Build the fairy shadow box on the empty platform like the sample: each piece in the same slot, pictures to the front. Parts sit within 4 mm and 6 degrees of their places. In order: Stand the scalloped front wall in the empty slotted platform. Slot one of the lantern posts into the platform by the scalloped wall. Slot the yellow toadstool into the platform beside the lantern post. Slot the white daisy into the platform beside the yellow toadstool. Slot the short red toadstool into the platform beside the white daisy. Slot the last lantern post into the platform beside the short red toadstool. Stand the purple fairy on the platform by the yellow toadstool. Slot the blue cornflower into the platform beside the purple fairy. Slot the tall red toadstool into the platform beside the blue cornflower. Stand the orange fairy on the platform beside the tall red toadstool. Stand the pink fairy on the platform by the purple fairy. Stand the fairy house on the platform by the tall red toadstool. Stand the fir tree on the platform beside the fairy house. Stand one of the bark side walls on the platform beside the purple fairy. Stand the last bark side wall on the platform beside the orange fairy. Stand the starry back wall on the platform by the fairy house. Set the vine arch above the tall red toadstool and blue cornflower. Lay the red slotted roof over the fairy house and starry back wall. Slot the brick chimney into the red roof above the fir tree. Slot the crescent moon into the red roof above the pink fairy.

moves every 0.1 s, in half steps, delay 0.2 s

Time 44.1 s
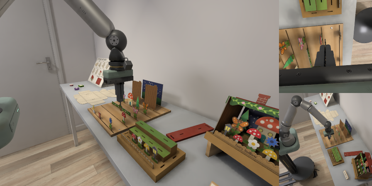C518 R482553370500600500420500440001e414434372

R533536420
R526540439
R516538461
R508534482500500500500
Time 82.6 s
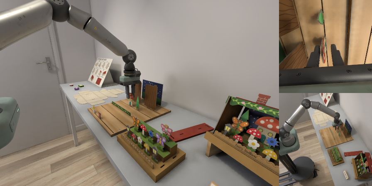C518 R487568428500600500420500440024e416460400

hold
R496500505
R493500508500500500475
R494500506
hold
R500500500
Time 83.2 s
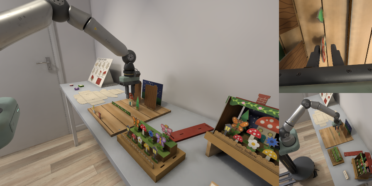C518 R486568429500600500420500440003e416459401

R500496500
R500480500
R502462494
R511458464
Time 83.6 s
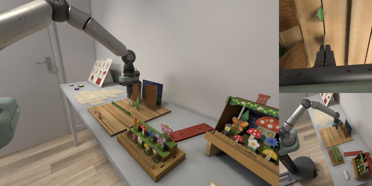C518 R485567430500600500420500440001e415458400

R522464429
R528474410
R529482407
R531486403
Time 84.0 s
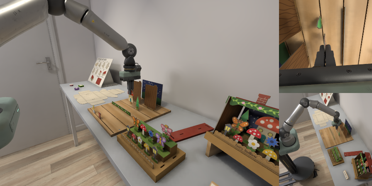C518 R489559419500600500420500440001e416451393

R531486401
R531486403
R528486404
R528486404
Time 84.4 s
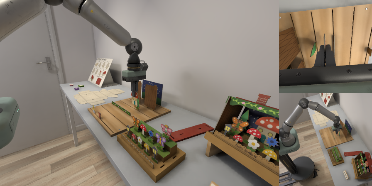C518 R496555397500600500420500440001e422447383

R531486403
R531488403
R531486403
R530486405
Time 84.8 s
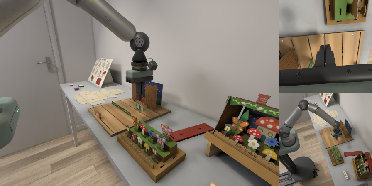C518 R502552375500600500420500440001e427444374

R529488407e524502464
R525494420e524506470
R518502436e523508474
R513514460e517510485
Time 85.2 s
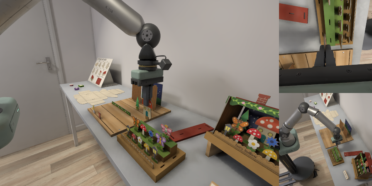C518 R509549354500600500420500440001e433445365

R505520483
R501516496
hold
hold
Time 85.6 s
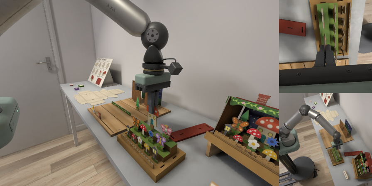C518 R511553347500600500420500440001e436446363

hold
R501502503
R501506503
R501510503
R500514500
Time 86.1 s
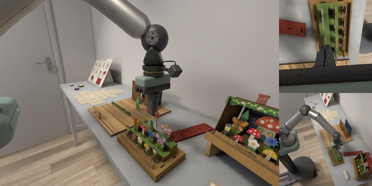C518 R511553347500600500420500440001e436447363

R501516498
R500516500
R500514500
R500510500
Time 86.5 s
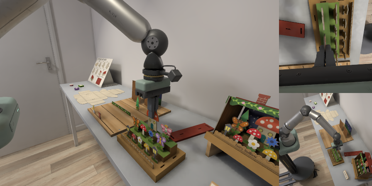C518 R511557347500600500420500440001e437448363

hold
R500500500
hold
hold
R500500500500500500511
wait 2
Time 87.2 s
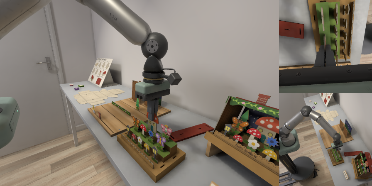C518 R511558347500600500420500440001e438449363

hold
R500486500
R500462500
R498436506
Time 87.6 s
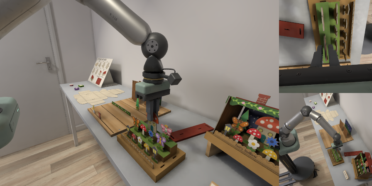C518 R511557347500600500420500440012e437448363

R496418520
R490432545500500500512
R484472577
R480504598
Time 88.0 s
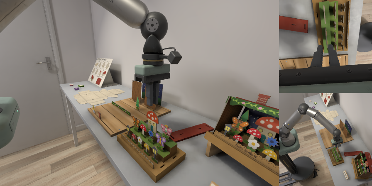C518 R510542352500600500420500440025e430442364

R478516604
R478518604
R480518603
R480518603
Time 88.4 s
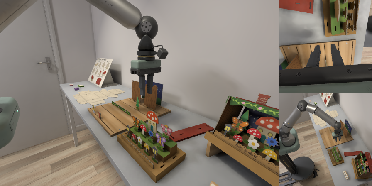C518 R505544375500600500420500440024e425443373

R478518604
R478518604
R478518602e484528550
R482532591
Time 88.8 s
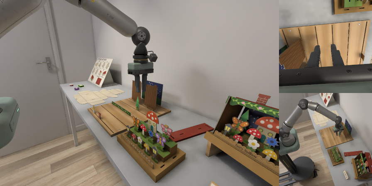C518 R500548398500600500420500440024e422447383

R485556573
R492570546
R497574518
R499562502
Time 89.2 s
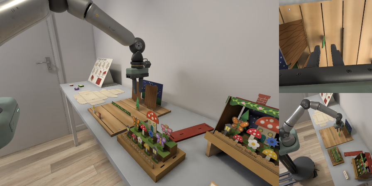C518 R497559414500600499420500440024e422455393

R501544498
R500526500
hold
R500502500
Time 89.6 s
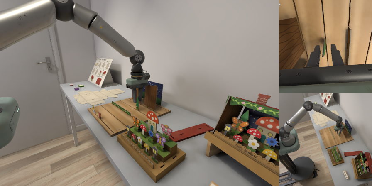C518 R497569414500600500420500440024e425460394

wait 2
R497500501
R497500503500500500475
R497500503
hold
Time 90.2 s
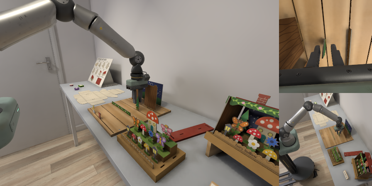C518 R497570415500600500420500440023e424460394

hold
R500498500
R501482498
R500464494
R503450471
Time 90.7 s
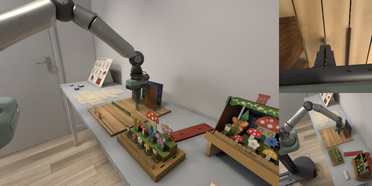C518 R497569415500600500420500440001e424459394

R505448445
R508460423
R509476411
R510482407
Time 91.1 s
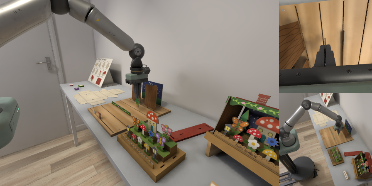C518 R497559406500600500420500440001e422451388

R509484406
R509484406
R510484407
R508484408
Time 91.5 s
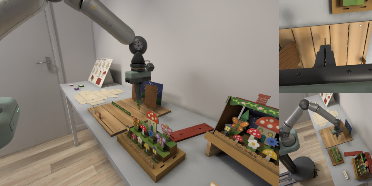C518 R499555386500600500420500440001e424445378

R509486413
R507494425
R506502441
R503514465
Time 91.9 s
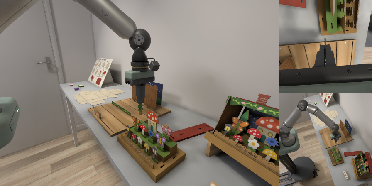C518 R501551366500600500420500440001e427442369

R502520486
R501514498e506510506
R500504500e500504506
Re499500502
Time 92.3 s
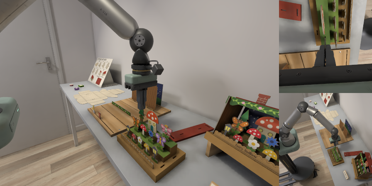C518 R502554359500600500420500440001e429443368

hold
hold
R500504500
R500506500
R500510500
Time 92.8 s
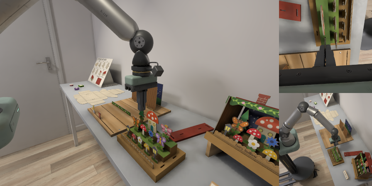C518 R502555359500600500420500440001e429443368

R500514500
R500516500
R500516500
R500514500
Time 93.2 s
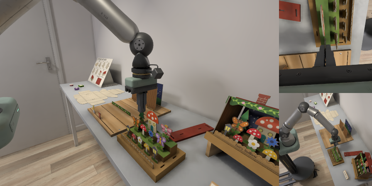C518 R502557359500600500420500440001e430444369

R500510500
hold
hold
R500502500500500500511
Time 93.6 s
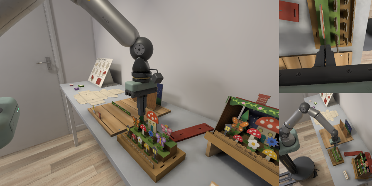C518 R502560359500600500420500440001e431445369

hold
hold
hold
R500496500
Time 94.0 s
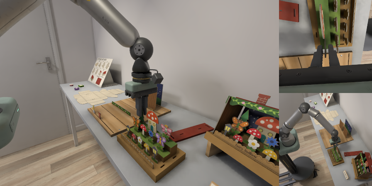C518 R502560359500600500420500440012e431445369

R500476500
R499452502
R502428507
R504414514
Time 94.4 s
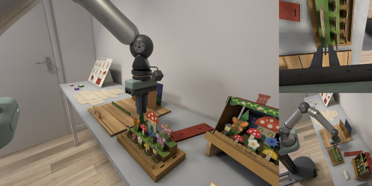C518 R502555359500600500420500440012e429443368

R508418536
R512432561500500500523
R517452581
R517470591
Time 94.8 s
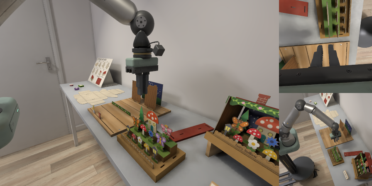C518 R504537367500600500420500440017e422438369

R518484596
R519492598
R520496596
R520498596
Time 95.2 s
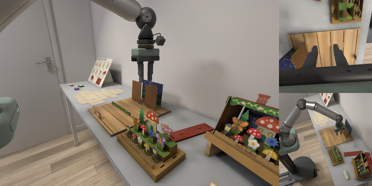C518 R508532388500600500420500440035e423443377

R517498598
R518502596
R519522588
R515544572
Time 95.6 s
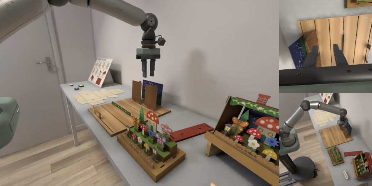C518 R512532410500600500420500440035e427453385

R508570542
R502584515
R502580501e510532516
R501566498e507526513
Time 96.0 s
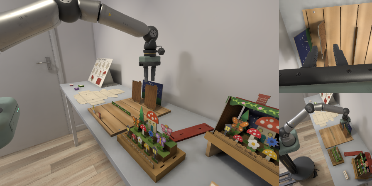C518 R514546420500600500420500440035e432464390

R500548500e506520508
R500530500e505512504
R500514500e501506503
hold
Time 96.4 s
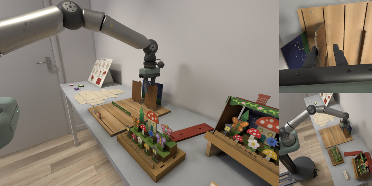C518 R514557420500600500420500440035e433469392

R500500500
hold
hold
R501500498
R501500496500500500464
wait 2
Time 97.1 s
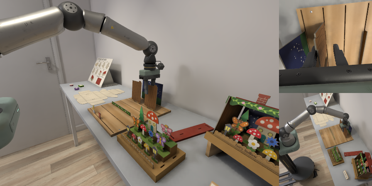C518 R514558420500600500420500440031e433469392

hold
R500498500
R500478500
R501452496500498500500
